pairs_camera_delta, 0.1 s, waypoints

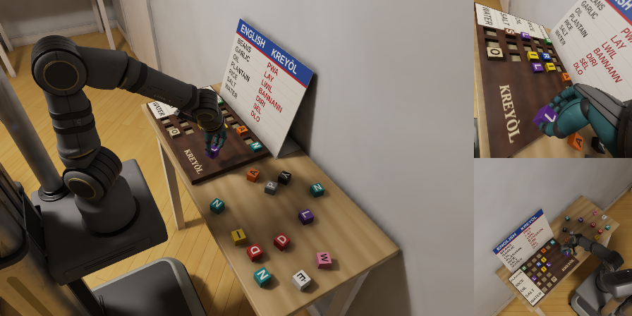R -72 -28 993, -19 79 58, 49 -43 76, 26, tips 13 20 104, 18 58 105, 3 59 105. Base. Camera 755, 0 -72 -69

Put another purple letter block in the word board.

position x=-9 y=-28 z=+29 rotation rx=-3.5 ry=+16.7 rz=+21.3 grip=-15 thumb thumb_x=+1 thumb_y=+11 thumb_z=-2 index index_x=+0 index_y=-8 index_z=-2 middle middle_x=+0 middle_y=-3 middle_z=-1 | base forward=+0 left=+0 turn_left=-0.1
